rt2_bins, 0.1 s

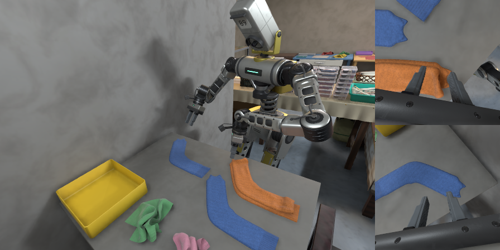R 423 -176 145, 57 5 -82, 9 -100 0, 36. L 341 130 70, 18 -9 -98, -67 -74 -6, 46. Base. Camera 850 722 637, -37 -81 -45, -89 46 -8

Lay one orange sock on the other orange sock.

0 128 128 128 128 128 128 171 120 130 127 130 136 136 148 128 128 128
